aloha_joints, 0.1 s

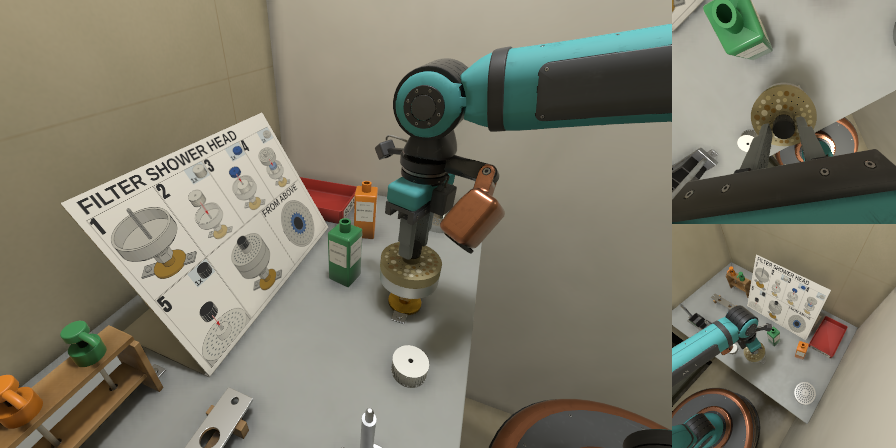R joints 2 -12 114 0 78 -168, 527 -18 135, 0 0 -100, -25 -97 0, 35. Camera 430 411 458, 41 -73 -56, -88 -48 -1
[0.040, -0.213, 1.994, 0.000, 1.360, -2.928, 0.32]

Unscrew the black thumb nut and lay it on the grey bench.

[0.040, -0.213, 1.989, 0.000, 1.367, -2.928, 0.38]
